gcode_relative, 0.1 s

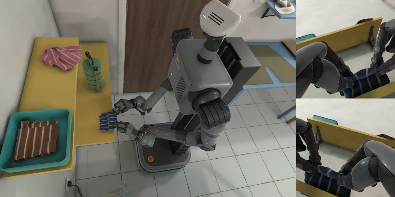R 425 -48 41, 86 46 -20, 22 1 97, 0, tips 17 35 125, 24 50 125, 6 51 125, -14 42 56. L 426 30 41, 87 -44 -21, -23 0 -97, 0, tips 16 -35 125, 24 -51 125, 6 -51 125, -14 -42 57. Base. Camera 456 503 1026, -21 -53 -82, -97 18 14

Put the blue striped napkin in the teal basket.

T1 G91 G1 X4.8 Y-0.1 Z4.8 A-0.1 B2.5 C-0.2 S0.0
T2 G91 G1 X4.6 Y-0.2 Z4.7 A0.0 B2.5 C0.0 S0.0
